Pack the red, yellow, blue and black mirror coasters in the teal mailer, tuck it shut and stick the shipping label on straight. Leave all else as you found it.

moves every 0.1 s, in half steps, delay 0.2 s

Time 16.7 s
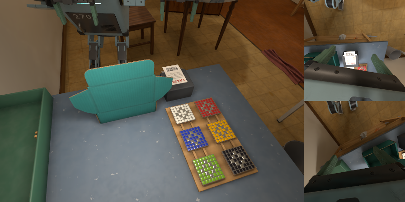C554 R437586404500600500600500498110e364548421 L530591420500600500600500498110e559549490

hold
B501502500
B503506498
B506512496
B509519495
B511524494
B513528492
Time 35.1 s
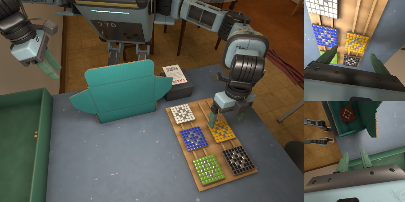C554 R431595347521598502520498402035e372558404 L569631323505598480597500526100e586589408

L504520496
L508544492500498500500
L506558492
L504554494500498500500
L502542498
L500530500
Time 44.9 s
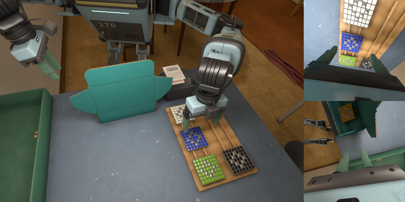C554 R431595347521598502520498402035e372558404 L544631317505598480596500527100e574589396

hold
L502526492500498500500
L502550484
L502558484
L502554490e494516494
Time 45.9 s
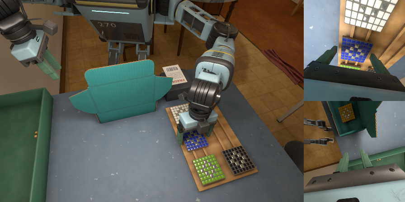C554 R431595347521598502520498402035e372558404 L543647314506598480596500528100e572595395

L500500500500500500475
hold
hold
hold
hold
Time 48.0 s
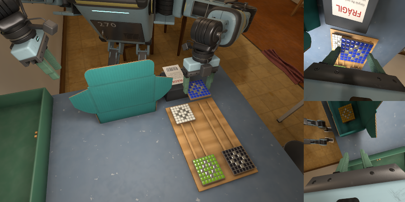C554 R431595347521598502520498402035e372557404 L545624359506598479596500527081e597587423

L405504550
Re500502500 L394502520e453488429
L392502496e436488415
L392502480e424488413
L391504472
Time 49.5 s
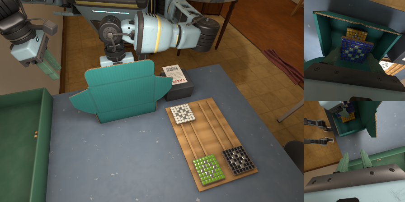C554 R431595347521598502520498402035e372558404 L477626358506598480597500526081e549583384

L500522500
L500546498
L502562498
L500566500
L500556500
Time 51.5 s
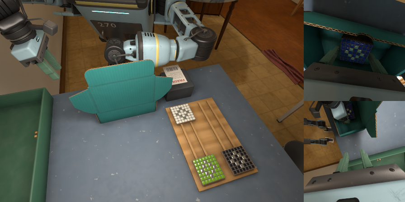C554 R431595347521598502520498402035e372558404 L477645358505598480597500526100e550593384

L500460500492500498500
L502430500486500496500
L504408504482500494500
L518408508484500494500e512444508
Re500500500 L550430517490500496500e542456521
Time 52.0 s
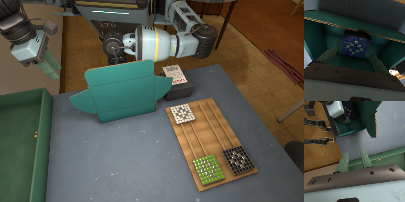C554 R431595347521598502520498402035e372558404 L477631358508595471597500526100e550586384

Re500500500 L582458523e577460537
L598486526e593472550
L603502530504500502500
L603506530
L603506530506500500500
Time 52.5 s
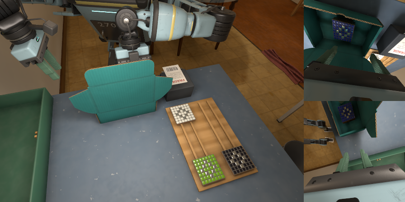C554 R431595347521598502520498402035e372558404 L499621364509594467597500526100e570578395

L603506530506498500500
L604508526506498500500
L604508516504500502500
L604508500504500502500
L602510478
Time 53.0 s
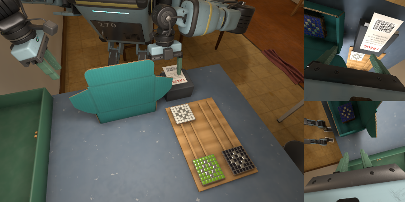C554 R431595347521598502520498402035e372558404 L525623371508595471596500526100e593584418

L591510454
L579510433
L565508417498500498500
L552508407496500498500
L544508401496498498500e481496460
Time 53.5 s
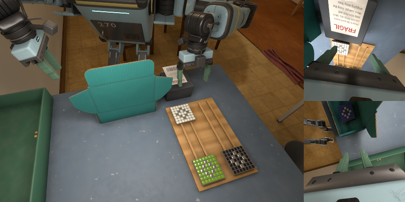C554 R431595347521598502520498402035e372558404 L550625359507596472596501526100e599588428

L540508399496498498500e475494454
L540506397494500498500e471496451
L540508399494500498500
L538506399
L538506397496500498500
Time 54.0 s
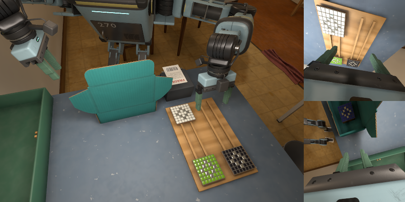C554 R431595347521598502520498402035e372558404 L562628332508595469596500527100e593587416

L536508399494500498500
L534508407494500498500
L530506415
L525504428496500498500
L517502440
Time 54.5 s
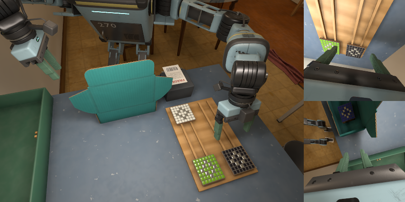C554 R431595347521598502520498402035e372558404 L573630306509594466596500527100e578588399

L507500464
L500500486
hold
hold
hold
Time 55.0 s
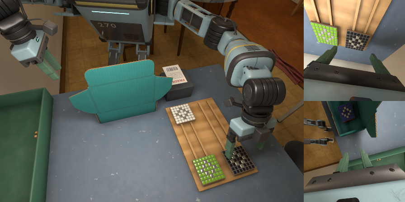C554 R431595347521598502520498402035e372558404 L577631296510593464596500527100e568588392

hold
L498498500
L496498500
hold
hold
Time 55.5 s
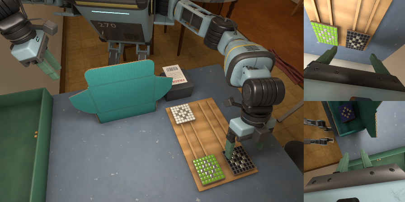C554 R431595347521598502520498402035e372558404 L577631296510593464596500527100e568587392

hold
L504526494
L510552490500498500500
L510560490
L506554494e494518500
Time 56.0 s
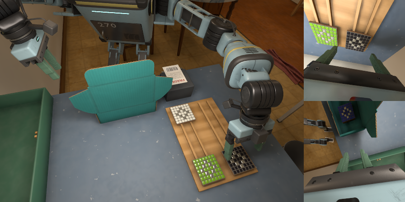C554 R431595347521598502520498402035e372558404 L578638295510593465596500528100e566590391

L502542498
L502526500
L498514500
hold
hold
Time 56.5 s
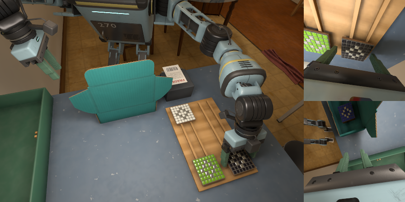C554 R431595347521598502520498402035e372558404 L578646294510593464596500528100e565594391

L502500500500500500475
hold
hold
hold
hold
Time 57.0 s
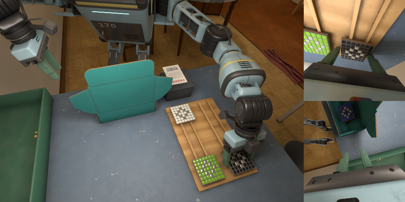C554 R431595347521598502520498402035e372558404 L578646294510593464596500528081e565594391

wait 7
L500468502
L500436504
L492416518
L483416536
L479436554502500500500
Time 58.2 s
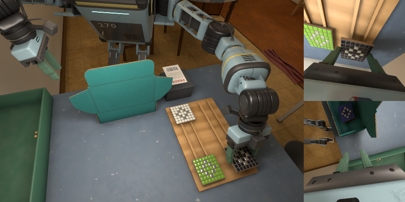C554 R431595347521598502520498402035e372558404 L577633297510593464596500528081e568589392

L471464569
L465482579504500502500e563494559
L462492591e561492561
L458498597504500502500
L458504599506500502500
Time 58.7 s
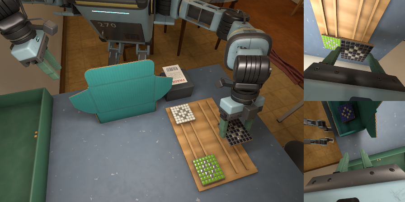C554 R431595347521598502520498402035e372558404 L569624315510593466596500528081e586585407

L458500599506502502500
L458500599506502502500
L456500599
L456502599504500502500
L454502597506500504500
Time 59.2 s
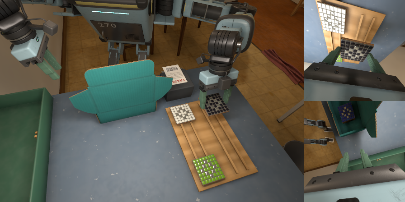C554 R431595347521598502520498402035e372558404 L558624342509594469596499527081e596587422

L450500595
L442500587e508494516
L427502575e496490492
L413502556e481490462
L401502534e465488435
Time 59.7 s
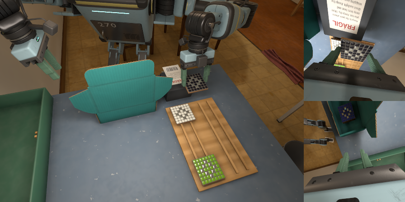C554 R431595347521598502520498402035e372558404 L541624368508595471596500527081e599586428

L396502510500502500500e448486415
L396502492498502500500e436484409
L398502480496500500500e426484411
L398502474494500498500e418486415
L397502470e413490422
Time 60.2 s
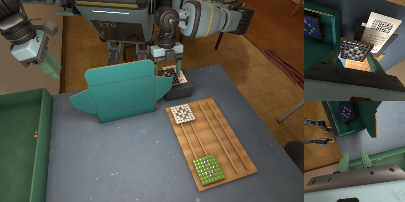C554 R431595347521598502520498402035e372558404 L515624369509595470596500527081e584582406

L397502470496500500500e409492432
L399502470494500500500e409492442
L399502472494502500500e407496450
L412502476496502500500e417496461
L432502481496500500500
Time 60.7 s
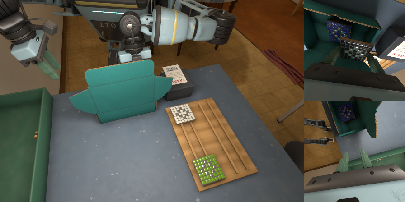C554 R431595347521598502520498402035e372558404 L487625361510593466596500526081e558580388

L458500487
L482500494
hold
hold
hold
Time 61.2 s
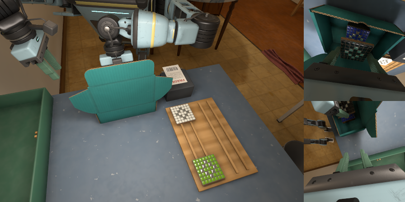C554 R431595347521598502520498402035e372558404 L476626358509593464596500526081e548580384

L502530500
L502560500
L502568498
L500558498e498526498
L500542500e500516500
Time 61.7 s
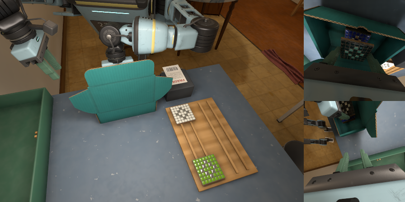C554 R431595347521598502520498402035e372558404 L477638358510593464596500526081e549586383

L500528502
L500514502
L500504500
hold
hold
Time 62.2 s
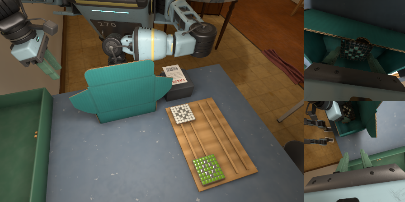C554 R431595347521598502520498402035e372557404 L477642358509593464596500526081e549588383

L500500500
hold
hold
hold
L500500500500500500519
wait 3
L500490500
L500462500
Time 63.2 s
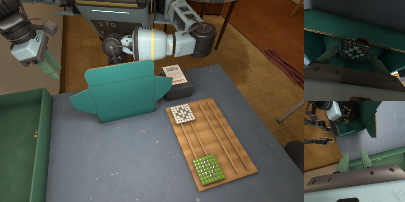C554 R431595347521598502520498402035e372557404 L477642358509593464596500526100e549588383

L500434500
L502414500500502500500
L514410502500508500487e514452510
L542424505502520500500e550458525
L560440509502532500478
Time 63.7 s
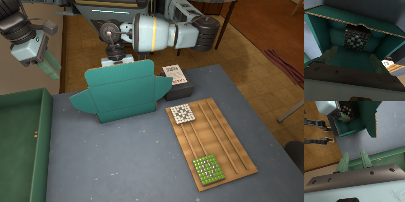C554 R431595347521598502520498402035e372558404 L478624358508593464597500524099e550580385

L560446509500536500500
L554450509500536498490
L546454507500534498500
L542458507500534498490
L538462505500536498500
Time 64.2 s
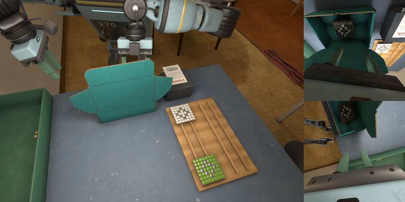C554 R431595347521598502520498402035e372557404 L493609360497593463600500491067e569575395

L534466503500536498492
L530470501500534496500
L526472500502534496491
L524476500502534496500
L524480498502536494495
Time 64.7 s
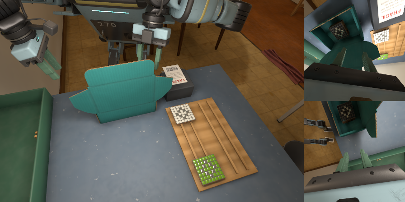C554 R431595347521598502520498402035e372557404 L502600361487593466591498459040e579575402

L522484496502536494500e514498514
L522488492502534494500e510494512
L520490490502534494500
L520494490504534494500
L520496488504534494500
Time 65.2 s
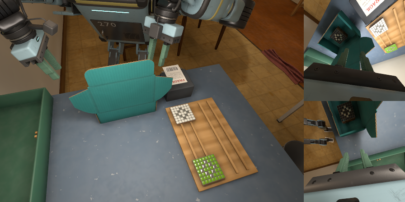C554 R431595347521598502520498402035e372557404 L509595359481595474570494428035e582575405

R506500494 L518498484504536494500
R522498478 L518502482506536494500
R541498459 L518504482506534494500
R557502449 L520508480506532494500
R559504451 L518508480506530494500
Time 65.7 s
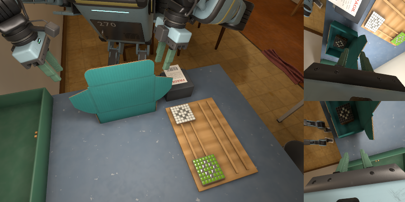C554 R437595341521598503520498402035e379558401 L514595354479597485542495409035e581577404

R547508459 L514506484506524494500
R530508473 L508504488504516496500
R514504488 L502504494502508498500
hold
hold
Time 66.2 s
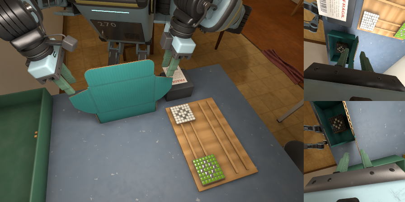C554 R447596333521598503520498402035e400562398 L517597351480598493526498404035e579578402

R498500500
R498500498 L500500498 B500500501
R494500498 L496498496500502500500 B499499503
R490500498500502500500 L492498492 B498499505
R486500496500504500500 L488500488500502500500 B497498507
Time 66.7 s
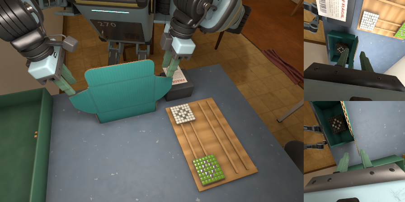C554 R446596333521598502520498402035e399562397 L517597351481598493526498403035e578577402

R484500494500504500500 L486500486500504500500 B496497509
R480500494500504500500 L482500482500506500500 B496497512
R476500492500506500500 L480500480498506500500 B495497514
R474500490500506500500 L478500476500506500500 B494496515
R470500493500508500500 L476500474500506500500e474488482 B494495516
